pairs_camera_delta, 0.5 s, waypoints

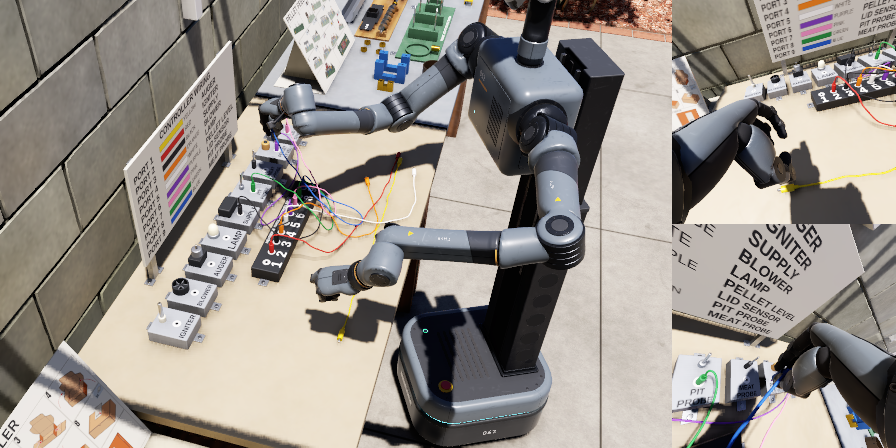R -178 -256 2028, -3 60 80, -63 -63 45, 3, tips 17 35 123, 24 55 125, 6 55 124, -14 43 56. L -4 153 1681, 1 45 89, 100 5 -3, 10, tips 17 -28 108, 26 -65 109, 6 -44 74, -13 -40 66. Base. Camera 1361, 3 -75 -66

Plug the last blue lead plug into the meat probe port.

R: position x=-27 y=-3 z=+45 rotation rx=-6.7 ry=+12.8 rz=+12.7 grip=-3 thumb thumb_x=+1 thumb_y=+13 thumb_z=-4 index index_x=-1 index_y=-6 index_z=-2 middle middle_x=+0 middle_y=-7 middle_z=-3 ring ring_x=+0 ring_y=-1 ring_z=+0 | L: position x=+9 y=+58 z=-8 rotation rx=-12.8 ry=-4.3 rz=-2.9 grip=+1 thumb thumb_x=+0 thumb_y=+0 thumb_z=+0 index index_x=+0 index_y=-1 index_z=+0 middle middle_x=+0 middle_y=+0 middle_z=+0 ring ring_x=+0 ring_y=+0 ring_z=+0
